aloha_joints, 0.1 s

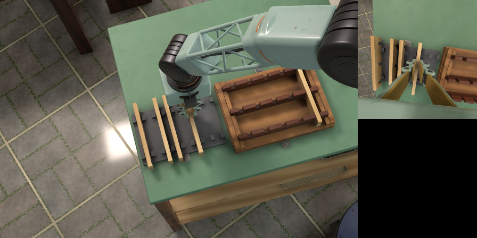R joints 41 48 92 0 40 49, 669 -562 911, 0 0 -100, -100 0 0, 11. Torso joints 151. Camera 737 -59 2228, -2 -34 -94, -96 26 -7
[0.721, 0.840, 1.602, 0.002, 0.700, 0.850, 0.06, 0.151]

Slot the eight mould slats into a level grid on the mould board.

[0.722, 0.812, 1.596, 0.002, 0.734, 0.849, 0.00, 0.152]
